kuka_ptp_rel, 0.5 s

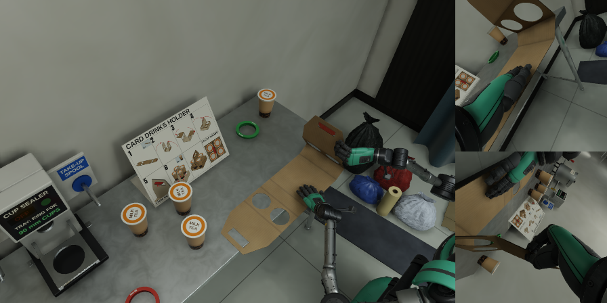R joints 45 28 -30 122 20 -59 -60, 614 -87 209, 95 -22 -23, 21 97 -9, 0, tips 14 38 124, 21 49 125, 4 51 125, -13 51 123, -28 50 110. L joints 61 43 -63 105 44 -53 24, 563 68 -24, 10 -7 -99, -82 56 -12, 30, tips 55 -103 75, 27 -144 97, 4 -154 101, -17 -145 97, -40 -123 85. Torso joints 181. Base. Camera 261 850 1233, 47 -45 -76, -68 -73 1

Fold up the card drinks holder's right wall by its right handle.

R: PTP_REL {A1 -2.99, A2 -2.16, A3 -1.13, A4 -1.09, A5 -3.94, A6 3.96, A7 2.58}
R: SET_index({index_x 0.4, index_y 1.7, index_z 0.1})
R: SET_middle({middle_x -0.3, middle_y 1.0, middle_z 0.9})
R: SET_ring({ring_x -0.6, ring_y 1.6, ring_z -0.2})
R: SET_little({little_x 0.7, little_y -1.9, little_z -0.8})
L: GRIP(15.2)
L: SET_middle({middle_x -0.4, middle_y 0.8, middle_z 1.4})
